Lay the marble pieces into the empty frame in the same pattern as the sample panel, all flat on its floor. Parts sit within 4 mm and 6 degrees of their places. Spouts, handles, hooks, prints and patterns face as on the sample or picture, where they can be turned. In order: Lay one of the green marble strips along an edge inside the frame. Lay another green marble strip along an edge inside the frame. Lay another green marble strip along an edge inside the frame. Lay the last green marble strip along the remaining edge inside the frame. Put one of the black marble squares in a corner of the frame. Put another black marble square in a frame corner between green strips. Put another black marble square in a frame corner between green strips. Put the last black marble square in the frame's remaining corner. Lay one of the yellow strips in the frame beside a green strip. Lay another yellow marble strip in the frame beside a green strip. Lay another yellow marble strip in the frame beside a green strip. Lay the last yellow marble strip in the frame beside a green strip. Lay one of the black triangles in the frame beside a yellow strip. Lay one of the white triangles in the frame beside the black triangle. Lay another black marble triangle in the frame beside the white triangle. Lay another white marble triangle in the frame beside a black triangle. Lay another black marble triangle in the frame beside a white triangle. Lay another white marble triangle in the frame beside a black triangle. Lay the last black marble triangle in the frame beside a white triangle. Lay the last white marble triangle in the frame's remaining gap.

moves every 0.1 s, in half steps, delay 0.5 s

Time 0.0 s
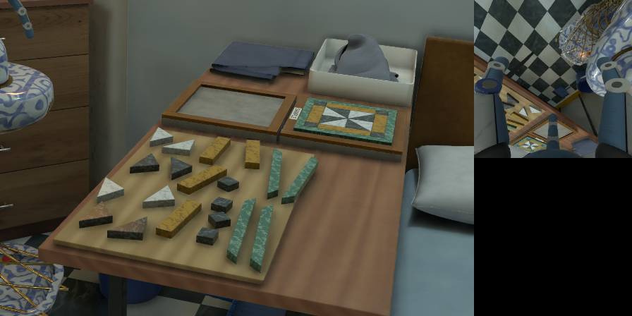C524 R382618650500600499499501600142t500418647i571541647m429541647e327546710

hold
B502498498
B509492494
B518484489
B526476483
B533469478
B539464475
B544459472
B546457469
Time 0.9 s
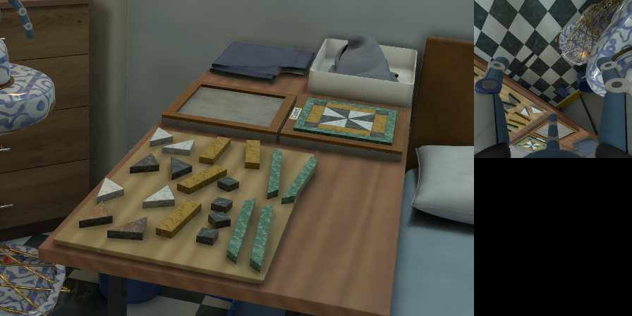C524 R383618647500600499500501600142t500418647i571541647m429541647e329546709

B546456469
B546456469
B544459471
B541463473
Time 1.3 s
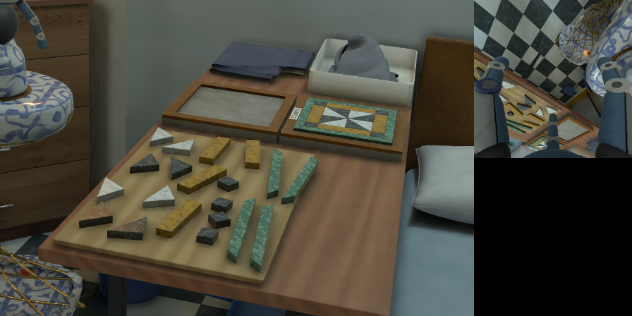C524 R395618627500600499508501600142t500418647i571541647m429541647e347546692

B535468477
B528474482
B520481487
B512489492
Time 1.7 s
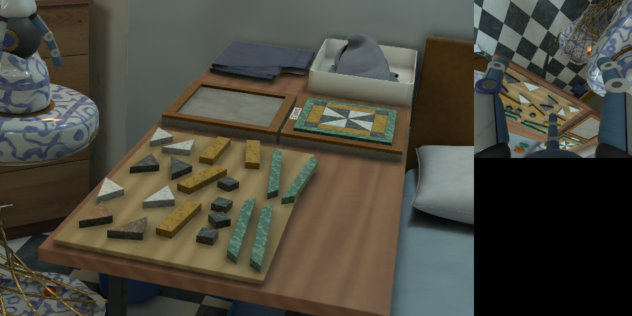C524 R406618603500600500518500598142t500418647i571541647m429541647e364546672

hold
hold
hold
hold
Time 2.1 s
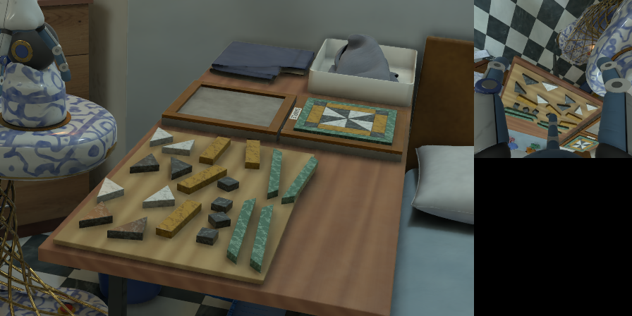C524 R412618587500600500523500597142t500418647i571541647m429541647e374546659

R513504498500508500500t500502500i499499500m501499500
R527510494500518500500t500507500i494497500m506497500
R552522487501534501500t500512500i490494500m510494500
R574532483501550501500t500511500i490495500m510495500
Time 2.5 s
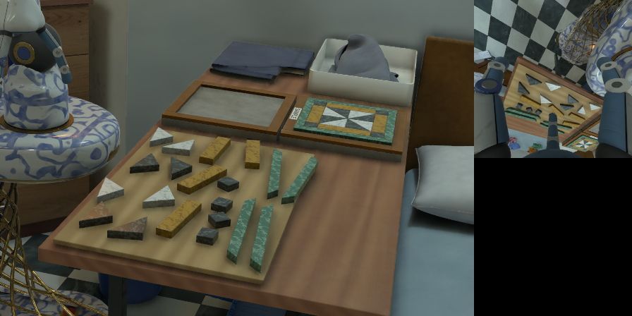C524 R413618586500600499524501597142t500418647i571541647m429541647e375546658

R595538481501562501500t500509500i491495500m509495500
R606542477501570501500t500506500i491495500m509495500
R611546476503572500500t500505500i491494500m509494500
R611546476501572499500t500505500i491494500m509495500
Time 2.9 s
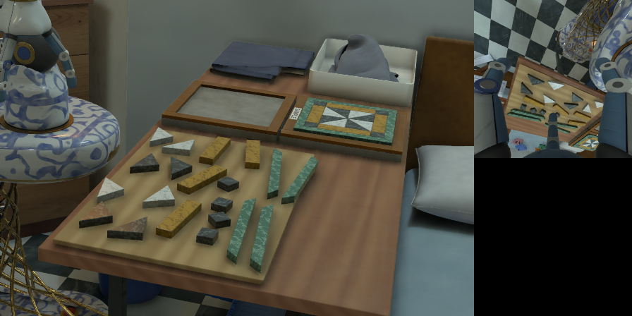C524 R419621585500600500538500593134t500425647i565538647m435538647e383544656

R611546476501574499500t500506500i491495500m509495500
R612546477501574499500t500507500i491495500m509495500
R612546477500574497500t500508500i490495500m509494500
R611546476500574497500t500508500i490494500m510494500
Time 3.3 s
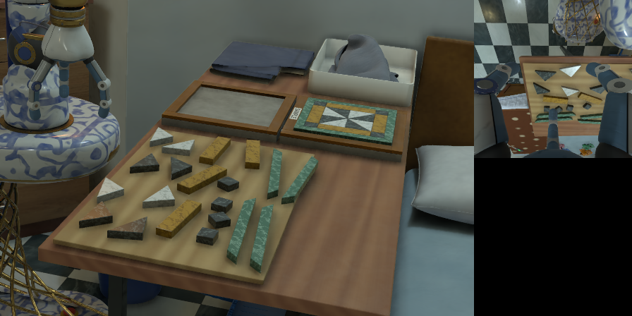C524 R441630580498600503578500563110t500435647i554531647m446531647e413543651

R611544476501572496500t500508500i490494500m510494500e594562480
R613544476501574496500t500508500i490494500m511494500
R612546477500574497500t500509500i489494500m511494500
R609546477500572494500t500512500i494496500m507496500
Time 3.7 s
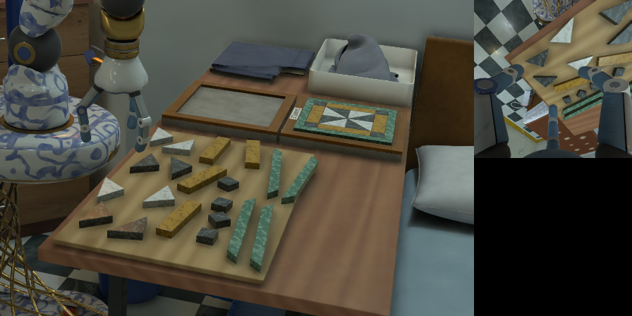C524 R466640575500600504599499512089t500443647i543525647m457525647e439552645

R611546476500574494500t500512499i495497499m505497499
R609544477500572494500t500513499i496498499m504498499
R601542478498566496500t500503499i494496498m506496498e548578479
R587538481498556496500t500512496i481489492m519489492e539572478
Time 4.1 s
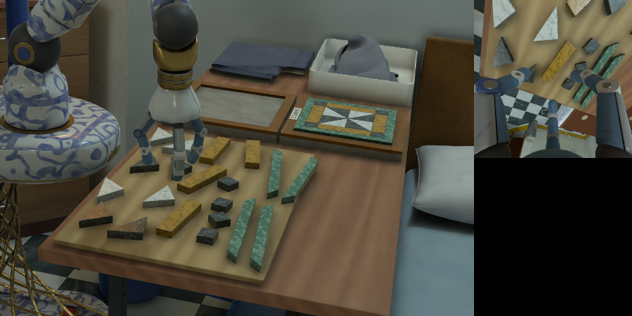C524 R490651570503600504591499458064t500453647i532518647m469518647e458566641

R562530488498540496500t500503500i500500501m500500501e522550482
R536522492498524496500t500508499i494496498m506496498e511530488
R517512496500512497500t500516495i486492493m514492493e505516494
R504506498t500499501i506503502m494504502
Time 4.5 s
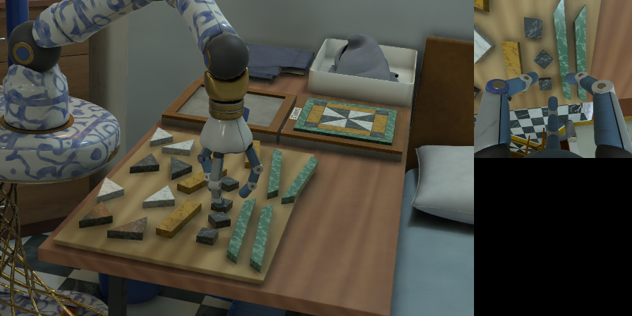C524 R513661565506600501557497418046t500467646i526515646m475515646e471584635

Ri510506504
hold
Rm493504502
hold
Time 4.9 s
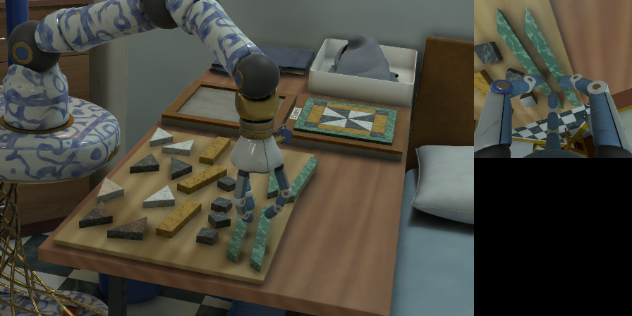C524 R523666563508600499538496408023t500476644i515509643m485508643e474592632

hold
R504508498
R507518498
R507524498
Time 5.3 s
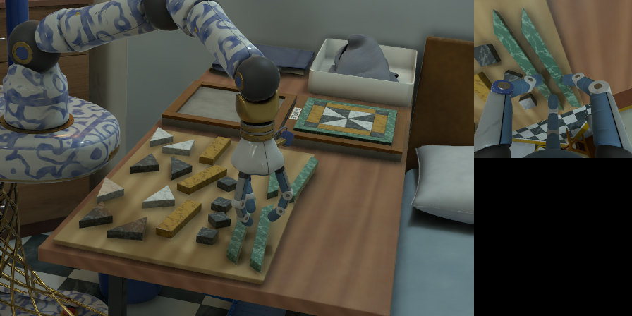C524 R522666563508600499538496408040t500472646i524514646m476514646e474592632

R506522497
R504520498
R503516500
R506508500
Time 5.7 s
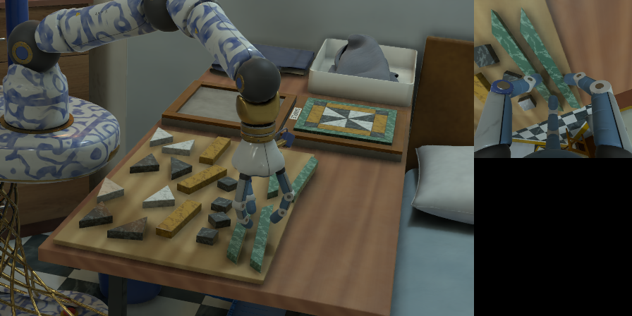C524 R523668563508600499538496408042t500471646i525514647m475515647e475594631

R510502498
R504498498
R497496500499498499500
R496506502
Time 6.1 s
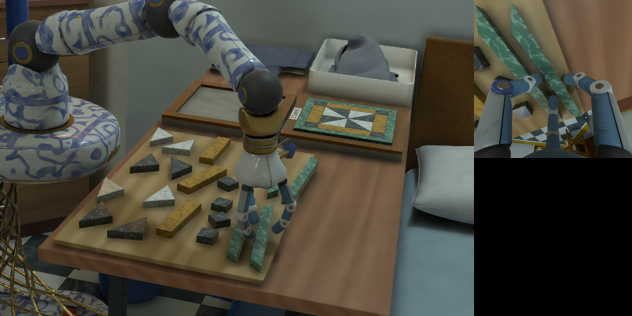C524 R524673563508600499538496408042t500471646i525514647m475515647e475596630

R499516501500500500500
R500514500
hold
hold
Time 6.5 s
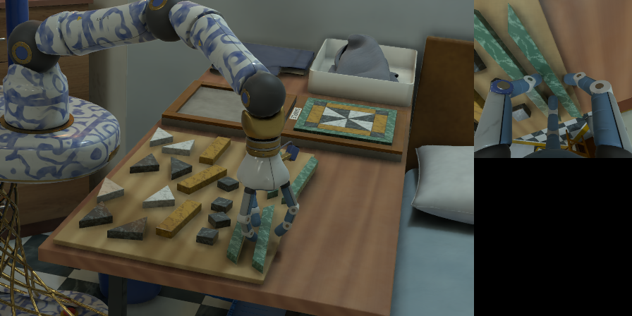C524 R525673562508600499539496408042t500471646i525514647m475514647e475596630

Rt500502500i497499500m502499500
Rt500507500i492496500m507496500
Rt500511500i490494500m510494500
Rt500504500i498499499m502499499
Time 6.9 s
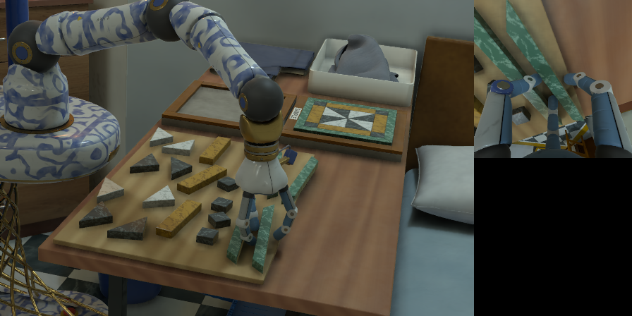C524 R525675563508600499539496408042t500471646i525514647m475514647e476597630

Rt500502499i495497498m505497498
Rt500504497i492495495m507497496
hold
Rt500505498i491495496
hold
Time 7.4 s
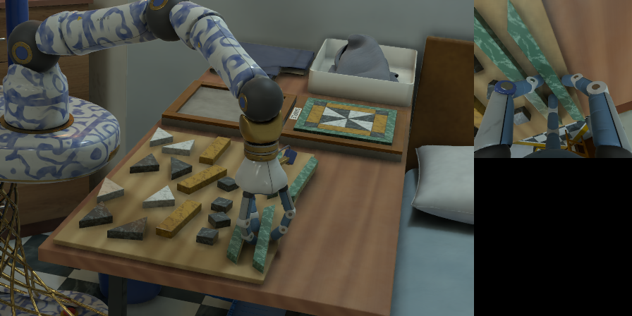C524 R525675563508600499539496408029t500478647i520512648m481511647e476597630

hold
R500482500
R500464503t500503499i491494496
R500448518
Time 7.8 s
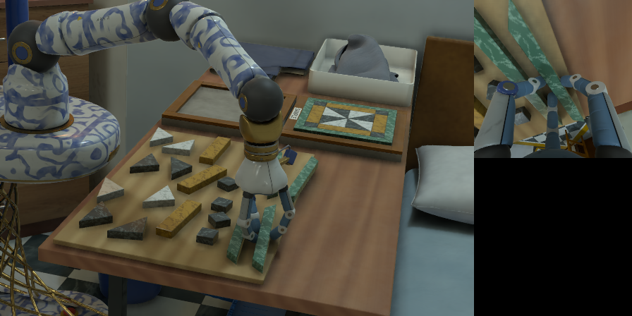C524 R525675563508600499539496408026t500479645i519511646m482509645e476597630

R502442540
R504456571500502500500m506500499e502458566
R508476596
R507490614500502500500
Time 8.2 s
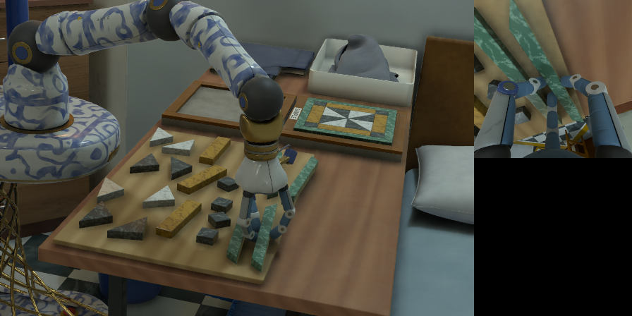C524 R525673563508600499539496408025t500480645i519511646m482508645e475595630

R506496621
R508498626501502501500e487468596
R508500626501504501500e484476593
R508500626e478478588
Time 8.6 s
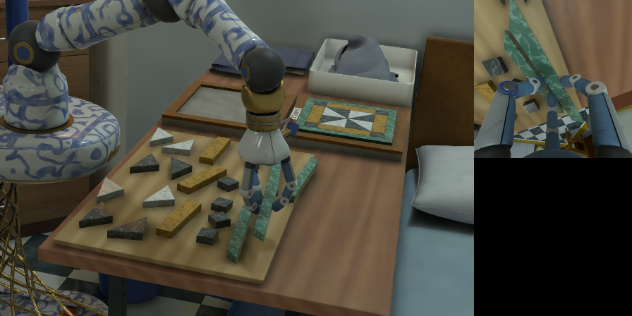C524 R526663574509600498538495407025t500480645i519511646m483508645e475586644

R506498624501502501500e473480581
R508498623501502501500i492494497m506501498e471486577
R508500623500502500500e468490574
R506500624500502500500e468492571
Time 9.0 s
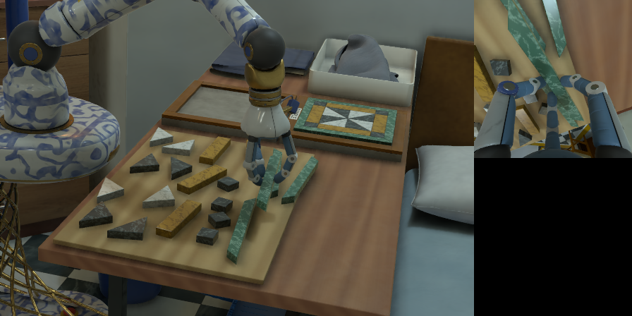C524 R528662601509600498536495407025t500480645i519511646m483508646e471578665

R508498623501502501500i490495496m505499498e468496565
R508498623501502501500e469502561
R508500623500504500500e468506560
R506500624t500503499e468508557
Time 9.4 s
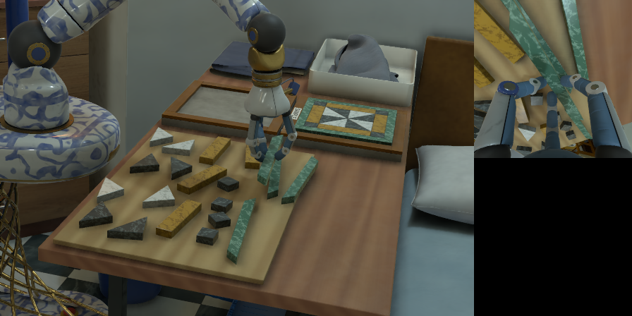C524 R529662628510600498534495406024t500480645i520511647m484507645e465574683

R508498623i491495496e472512552
R508498623503502500500e474516549
R509500624
R508500623500502500500
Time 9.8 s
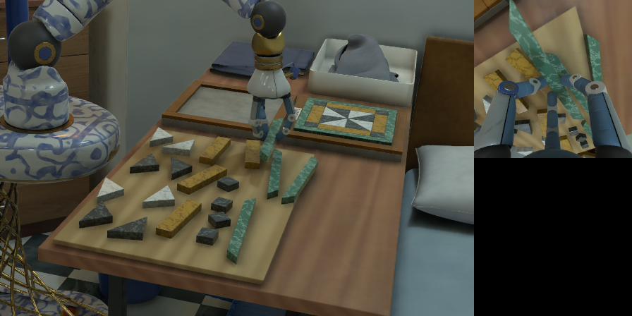C524 R531662656509600498532495406024t500480645i520511647m484507645e457574698

R508500623500502500500
R509498618501502499500
R509500610501502499500e492532533
R506504589501502499500m505500498
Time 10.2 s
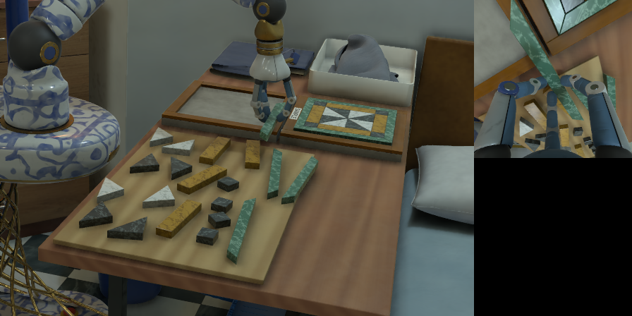C524 R533662683510600498531495405024t500481645i520511647m484507645e451578709

R503508562
R500510533
R501514514i491494496
R502512504
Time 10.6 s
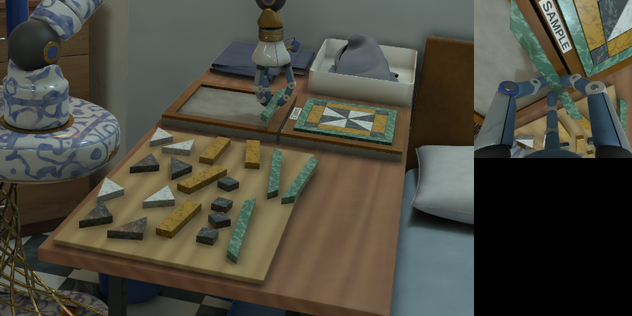C524 R535662710510599497529494404024t500481645i520511647m484507645e449584717

R501508499m505501498
R500504497
hold
hold
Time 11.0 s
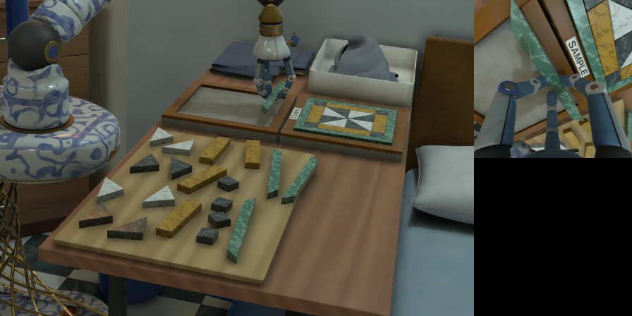C524 R535664722510599497528494404024t500481645i520511647m484507645e449588719

hold
hold
R497508497500500497500
R496516496500498494500
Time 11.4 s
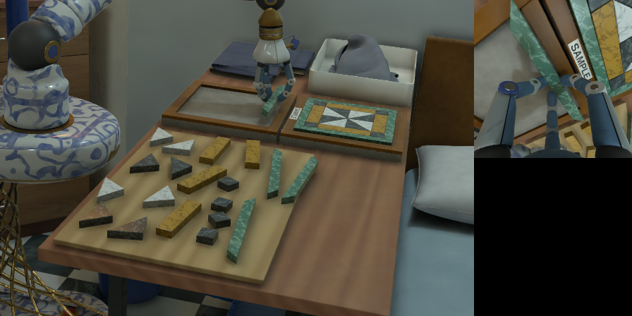C524 R535666722510599498528495404024t500480645i520511647m484507644e449588719

R494520497
R499522499t500502499i493496497m504501499
R504518498t500501500i498499499m501500500
R506512497t500499500i501500500m499500500
R504506498t500498500i501501500m499501500
Rt500498500i501501500m498501500
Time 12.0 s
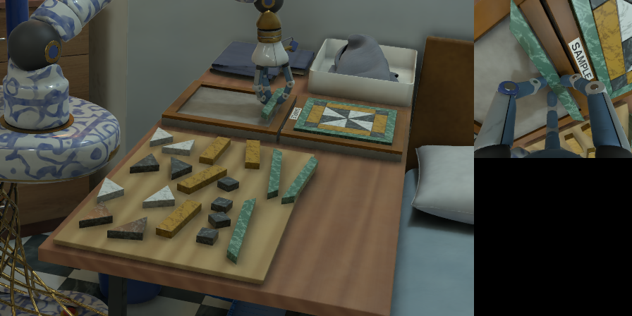C524 R535668721513599498529494404024t500480645i520511647m484507644e447588721

Rt500497500i502501500m498502500
Rt500494500i506503500m494504500
Rt500491501i507504500m493506501
Rt500494501m493505502
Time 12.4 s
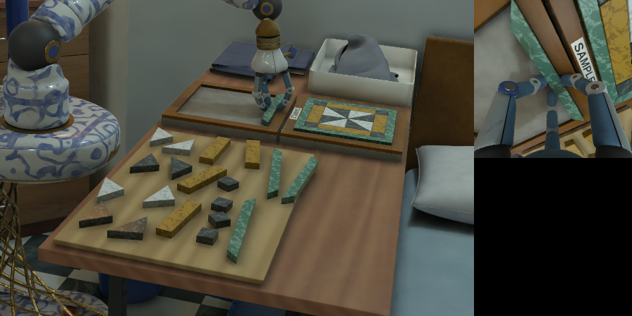C524 R536672721513599498529494404025t500480645i521511647m484507645e449590721

Ri502502500m496504502
R499490499m497502501
R498478496i499500500m499502500
R496468480t500499500m499501500
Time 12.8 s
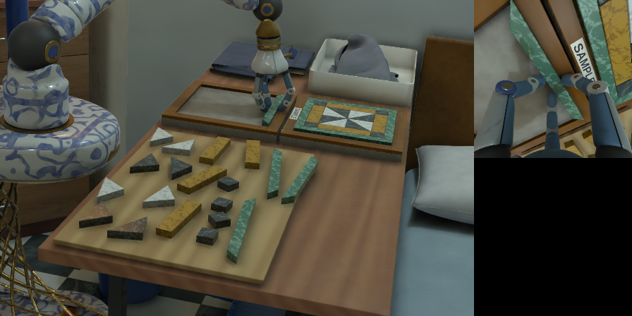C524 R536672721513599498529494404034t500475645i524513647m480510645e449590721

R495466461e494478489
R491474433500498500500e496472483
R488484406500498503500t500501500i499499500m501500500e499466475
R484492386t500503500i495497499m504498499e507466468
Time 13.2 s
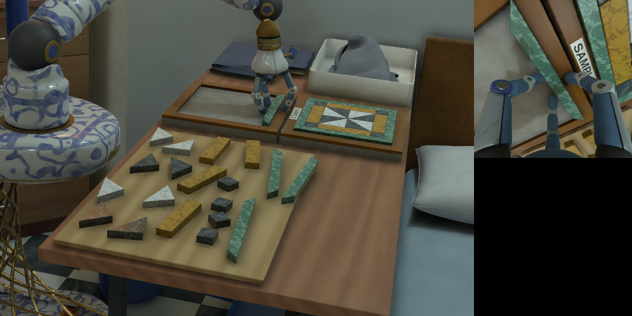C524 R536671721513599498529494404045t500470646i527516647m474514647e448588720

R482498379t500501500i499499500m501500500
R484500378499498501500t500502500i496498499m504498499
R484500378t500499500i501501500m499501500
R484500378e520480456
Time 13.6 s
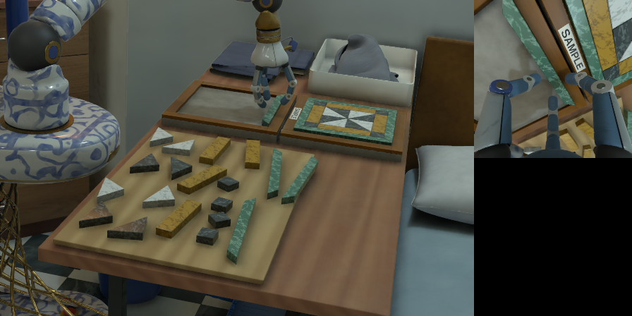C524 R534665710513599498530494405045t500469646i527515647m474515646e447582716

R482498376499498501500m498501501e525486455
R482498376e527486449
R484500378e528490445
R484500378e531494442
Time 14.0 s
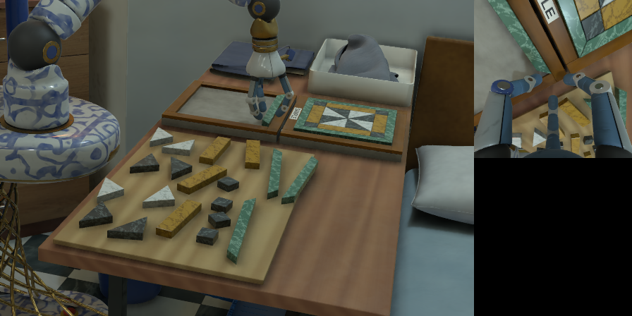C524 R531664683512599498531495405039t500472646i524514646m477514646e451575707

R484498378499498501500e532498437
R484498378e532502435
R484500378e533506430
R482500376e533510427
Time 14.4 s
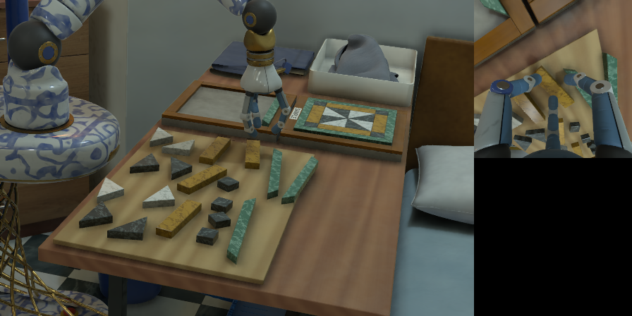C524 R527664659511599498532495405042t500471646i525515646m475515647e455572698

R482500376499498501500e530514425
R484498378e528518421
R484500378e525522418
R484500378500500500500e521526414
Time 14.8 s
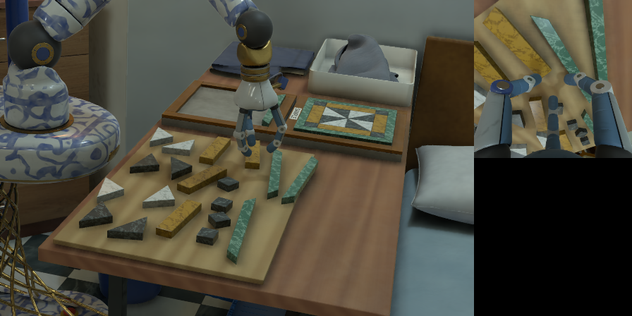C524 R523664629510599498533495406043t500470646i525515646m475515647e463572680

R484500378500498500500e518530411
R486504390
R488510406
R491516433
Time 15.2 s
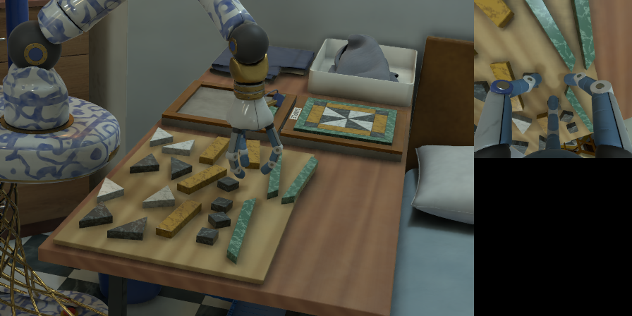C524 R519664601509600499534496406043t500470646i525515646m475515647e470575663

R494520459
R498518485
R500514497
hold
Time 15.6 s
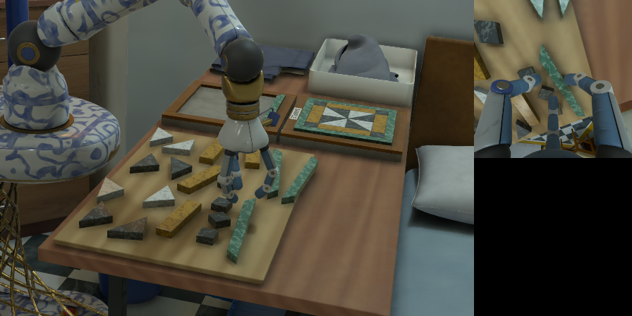C524 R516665576508600499535496406043t500470646i525515646m475515647e473582644

hold
hold
hold
R500500500
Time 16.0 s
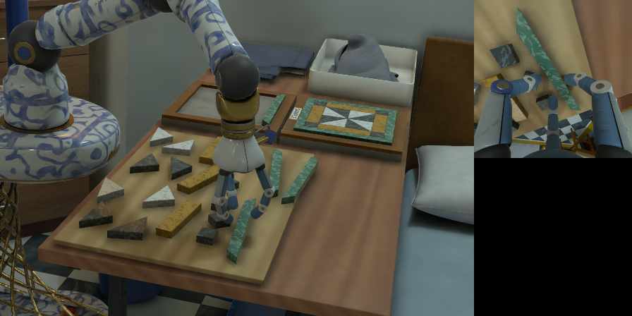C524 R515669568508600499535496406043t500470646i525515646m475515647e473585639

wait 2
R500506500500498500500
R501514499
R501518499
R501516499
R506510500
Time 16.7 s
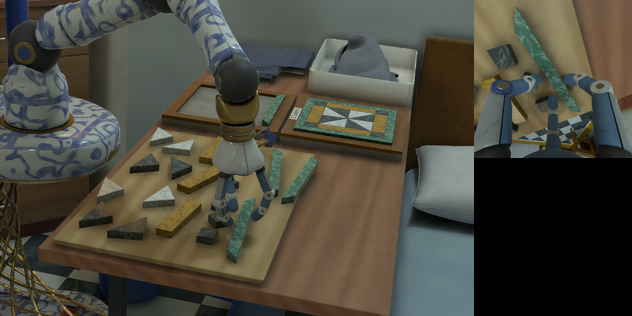C524 R515670568509600499535496406043t500470646i525515646m475515647e473585639

R508502500
R503496500
R497496500
R497506500
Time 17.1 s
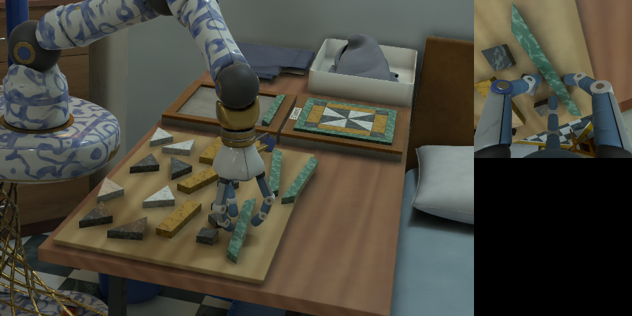C524 R515673568509600499536496407043t500470646i525515646m475515647e474587638

R500516500
R500514500
hold
hold
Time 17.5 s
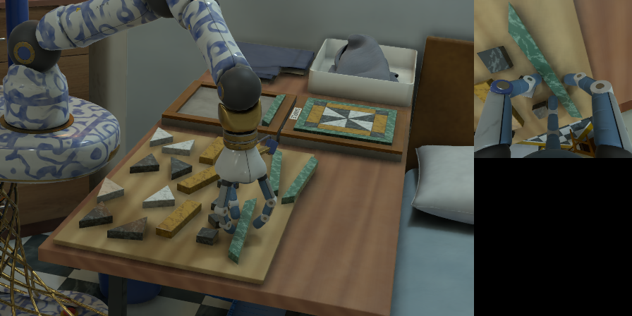C524 R516673568509600499536496407043t500470646i525515646m475515647e474587638

Rt500502501i498499501m503498500
Rt500507501i494496501m508495500
Rt500511500i490494500m510494500
Rt500502499i497498499m502499499
